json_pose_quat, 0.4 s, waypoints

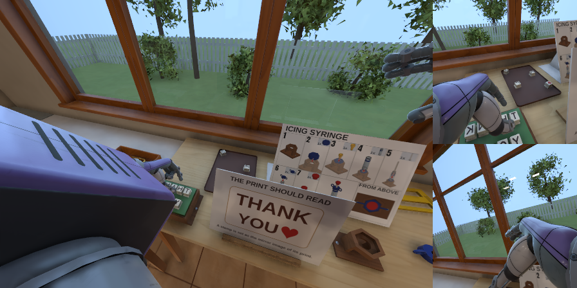R 427 -34 492, -11 85 -52, 89 32 33, 96, tips 15 -12 123, 21 106 124, 4 106 125, -13 107 122. L 246 337 131, 17 -46 -87, -93 -36 1, 19, tips 15 -23 124, 15 -70 126, 7 -44 74, -10 -40 66. Base. Camera 98 51 560, 60 46 -65, 61 -79 0
{"right": {"position": [0.427, -0.034, 0.492], "rotation": [0.297, -0.436, -0.756, -0.388], "gripper": 0.096, "thumb": [0.015, -0.012, 0.123], "index": [0.021, 0.106, 0.124], "middle": [0.004, 0.106, 0.125], "ring": [-0.013, 0.107, 0.122]}, "left": {"position": [0.246, 0.337, 0.131], "rotation": [0.148, 0.798, -0.547, 0.206], "gripper": 0.019, "thumb": [0.015, -0.023, 0.124], "index": [0.015, -0.070, 0.126], "middle": [0.007, -0.044, 0.074], "ring": [-0.010, -0.040, 0.066]}, "base": [0.000, 0.000, 0.000]}

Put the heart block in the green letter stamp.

{"right": {"position": [0.428, -0.034, 0.492]}, "left": {"position": [0.386, 0.359, 0.101], "rotation": [0.183, 0.638, -0.699, 0.266], "thumb": [0.016, -0.023, 0.124], "index": [0.015, -0.071, 0.126], "middle": [0.006, -0.044, 0.074]}}
